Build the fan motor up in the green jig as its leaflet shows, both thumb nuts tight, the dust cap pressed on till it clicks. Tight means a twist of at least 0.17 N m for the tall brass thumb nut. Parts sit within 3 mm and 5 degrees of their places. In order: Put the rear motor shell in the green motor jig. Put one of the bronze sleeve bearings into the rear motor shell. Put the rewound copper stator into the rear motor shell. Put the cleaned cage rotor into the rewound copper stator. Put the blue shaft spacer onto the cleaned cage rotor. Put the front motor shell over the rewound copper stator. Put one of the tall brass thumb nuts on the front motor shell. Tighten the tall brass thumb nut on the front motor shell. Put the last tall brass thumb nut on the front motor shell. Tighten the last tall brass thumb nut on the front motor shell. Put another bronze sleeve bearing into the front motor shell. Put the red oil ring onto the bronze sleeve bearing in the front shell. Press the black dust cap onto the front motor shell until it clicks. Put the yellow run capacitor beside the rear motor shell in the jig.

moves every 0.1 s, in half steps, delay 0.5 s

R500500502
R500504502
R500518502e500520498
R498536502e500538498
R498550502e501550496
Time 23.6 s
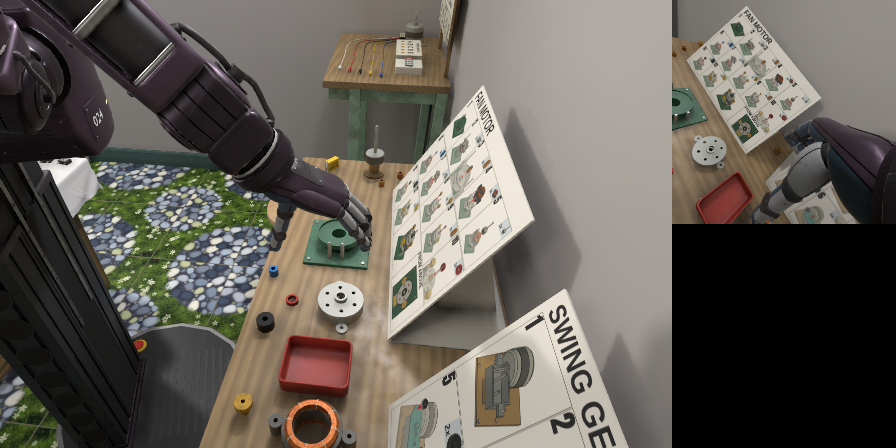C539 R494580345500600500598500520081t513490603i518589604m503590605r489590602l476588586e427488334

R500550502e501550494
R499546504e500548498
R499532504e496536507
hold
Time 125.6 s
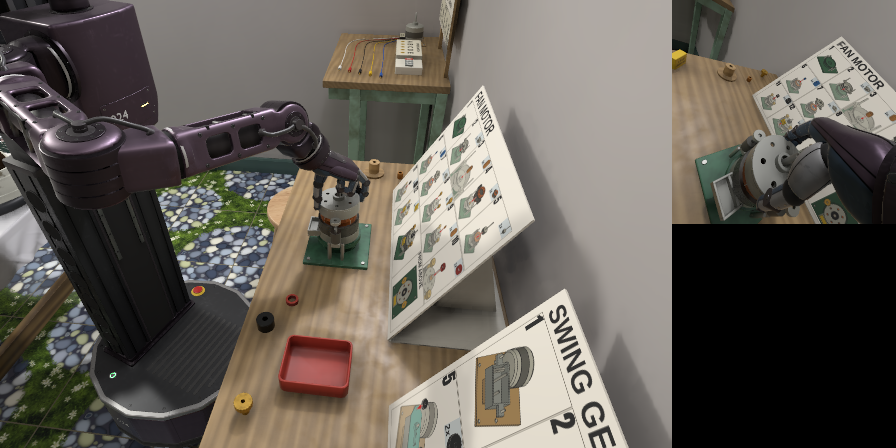C539 R500614412500600500592500538071t512500605i520583606m505582606r492536547l482535543e426565361

R499506504
R499516504
R499520504
R500516502
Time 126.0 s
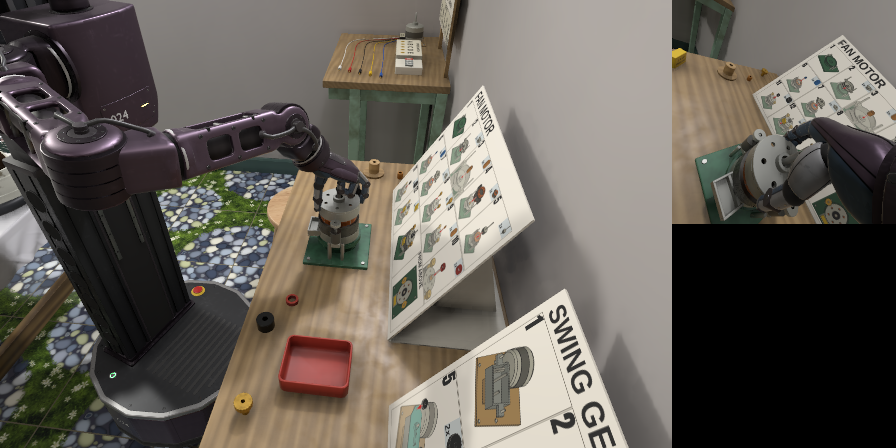C539 R500615412500600500592500538071t512500605i520583606m505582606r492536547l482535543e426566361

hold
hold
hold
Rt501520501i499490502m500490500
Rt500501500i500499500m500500501
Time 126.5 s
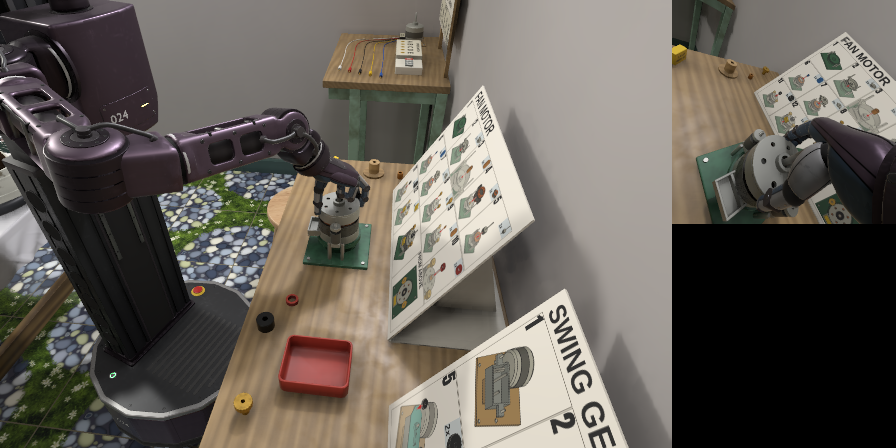C539 R500618412500600499592500538071t512500605i520583606m505582606r492536547l482535543e426567361

Rt500498500i500502500m500502500
R498500502t500497500i500503499m500504500
Rt500494499i500503499m500505499r500500501l500500501
Rt501494498i500503499m500505499r500498505l500499504
R499500504t501495499m501503500r500499504
Rm501501500l500499502
Rr500500502l501498503
Rl501499503
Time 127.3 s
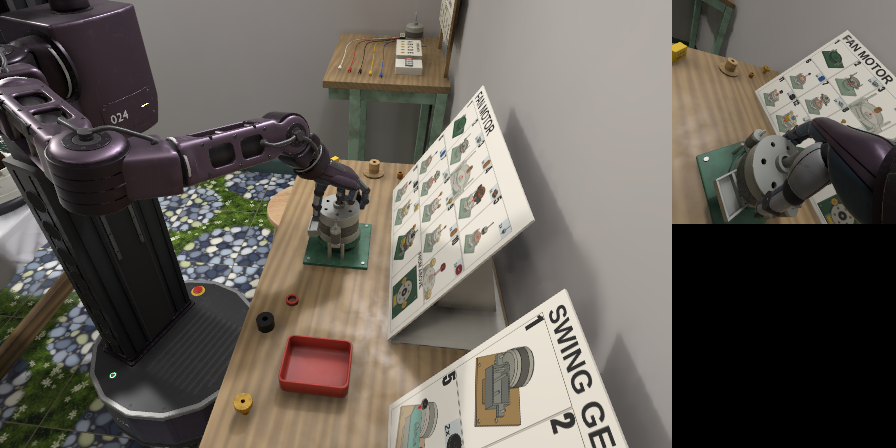C539 R500619412500600500592500538077t512496605i520586605m504585606r492536547l482535543e426568361

hold
Rr500500502
Rl500500501
Rr500500502
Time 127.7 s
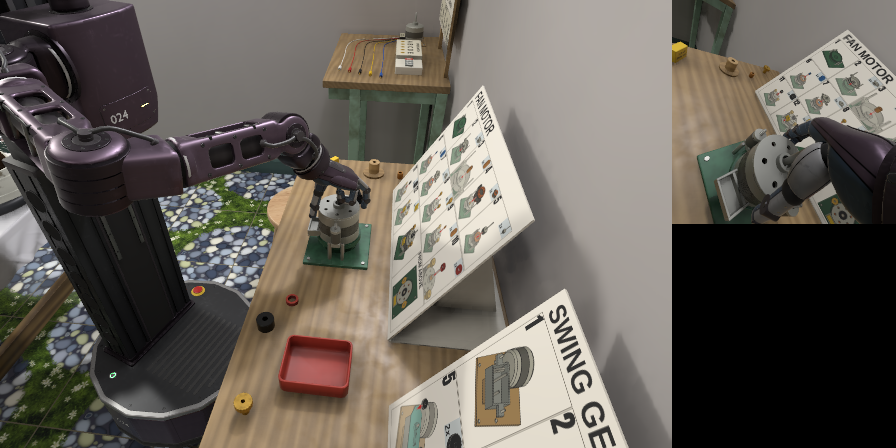C539 R500619412500600499592500538081t513490603i520589604m505590605r492535551l482534546e426568361

R500492502e502486500
R500478502e498482498
R500468502e498482498
R497468503e498486498
R499476504e502486500
R499486504
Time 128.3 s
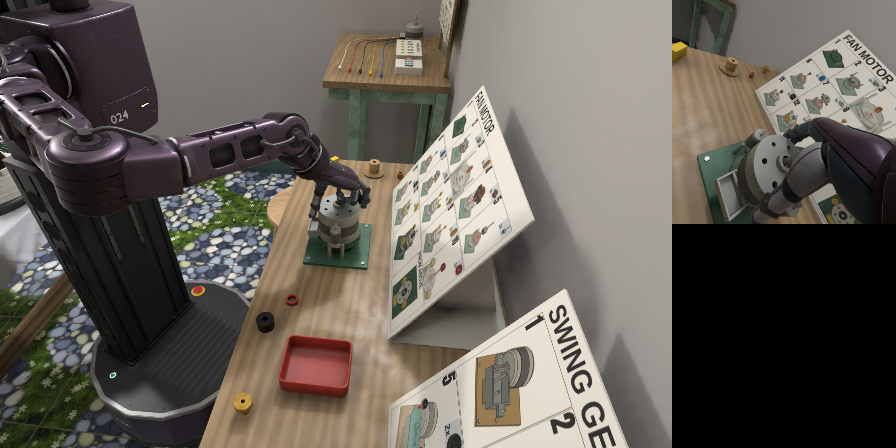C539 R500619412500600500592500538081t513490603i520589604m505589605r492534554l482532550e426568361

hold
hold
hold
R500476502t500511501i500485501m500488500
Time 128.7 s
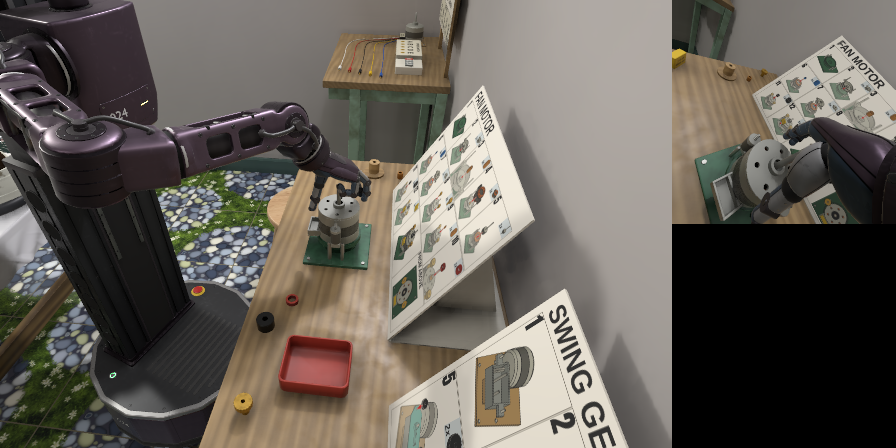C539 R500615412500600500592500538081t513490603i520589604m505589605r492534555l482532550e426564361

R498454500
R498438498t500514501i500488500m500489500
R495440493500502500500t500511500i500489500m500488500
R488448473500506500500t500512500i500495500m500488500
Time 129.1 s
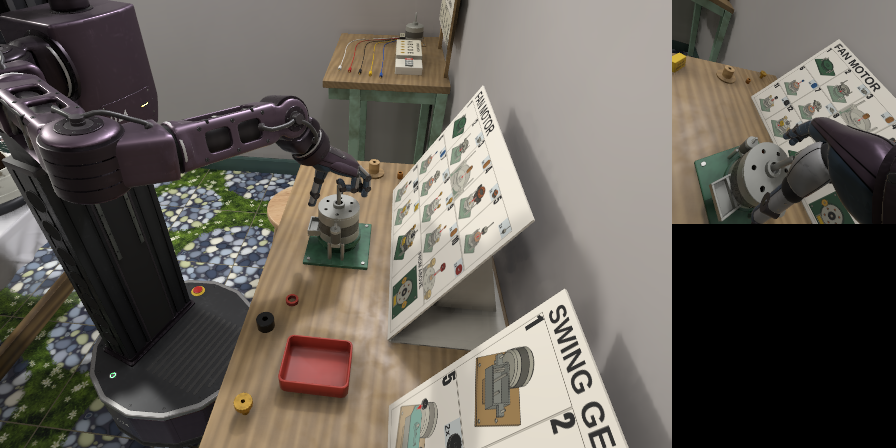C539 R500612412500600500592500538081t513490603i520589604m505589605r492534555l482532550e426563361

R478460450500510500500t500505500i500495500m500490500
R470474422500512500500t500504500i500496500e446482455
R463486406500514500500t500503500
R461496397500516500500t500510499i500495500m500495499
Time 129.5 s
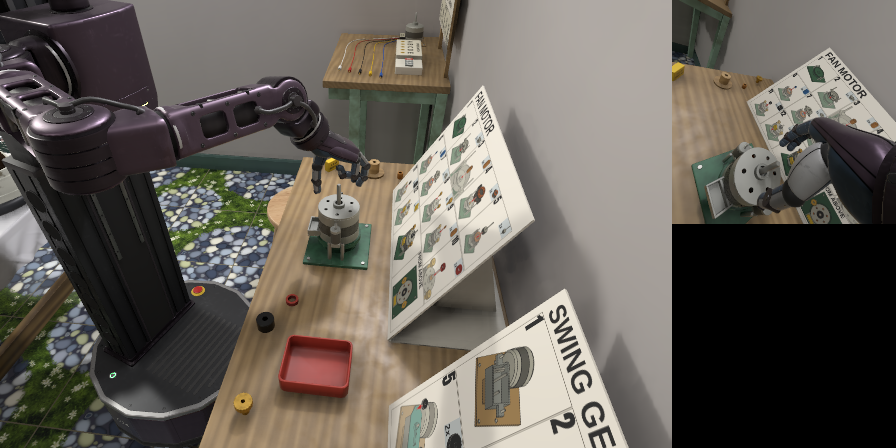C539 R500603411500600500592500538060t513503605i520574605m505577605r492534555l482532550e425560361

R462504395500516502500t500502500i500499500m500499500
R461512397500516502500m500501500
R461516397500516500500
R461520397500518500500e435508471
